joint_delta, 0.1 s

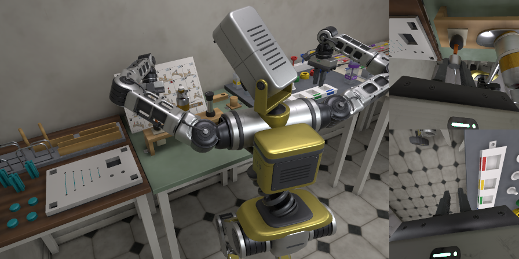R joints 127 77 -103 107 -75 110 105, 361 -380 981, 0 0 -100, 96 29 0, 20. L joints 130 50 -131 82 126 -115 -159, 382 357 968, -50 2 -87, -5 -100 0, 28. Torso joints 283. Base. Camera -628 356 1535, 82 -13 -56, -21 -97 -8

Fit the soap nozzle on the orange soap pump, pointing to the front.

L494502501505495505497494 B500500500
